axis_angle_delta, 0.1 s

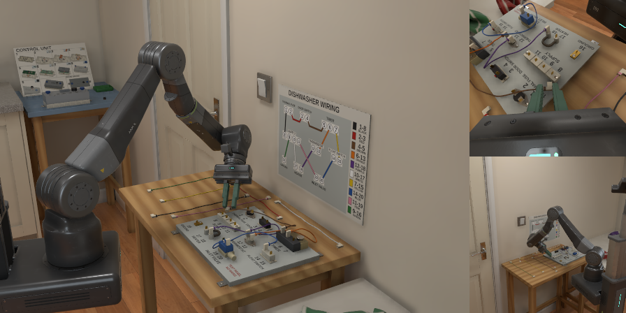R 500 142 45, -26 -66 -71, -90 44 -7, 17. Base. Camera 215 -1306 723, 19 92 -34, 98 -21 -1

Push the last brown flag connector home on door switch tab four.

position: 1.7 -0.8 4.0; rotation: 0.87 -0.43 0.24 6.5; gripper: 0.0
base: 0.0 0.0 0.0
